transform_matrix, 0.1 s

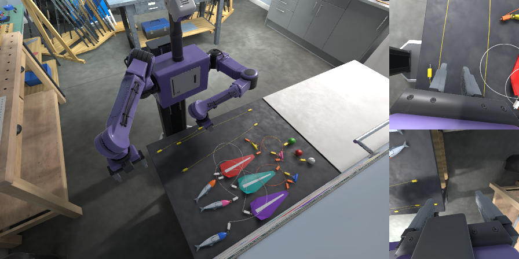R 488 -468 274, 0 0 -100, 0 -100 0, 94. L 375 2 85, 5 39 -92, 99 -12 0, 34. Base. Camera 857 -427 934, -49 33 -81, 55 83 1
right matrix: 1.000 0.000 0.000 0.488 0.000 -1.000 -0.001 -0.468 0.000 0.001 -1.000 0.274; gripper: 0.094
left matrix: 0.106 0.993 0.048 0.375 0.915 -0.116 0.387 0.002 0.390 0.003 -0.921 0.085; gripper: 0.034
base: 0.000 0.000 0.000

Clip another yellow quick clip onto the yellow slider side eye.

right matrix: 1.000 0.000 0.000 0.488 0.000 -1.000 0.000 -0.468 0.000 0.000 -1.000 0.274
left matrix: 0.024 1.000 0.006 0.315 0.936 -0.025 0.351 -0.033 0.351 -0.003 -0.936 0.069
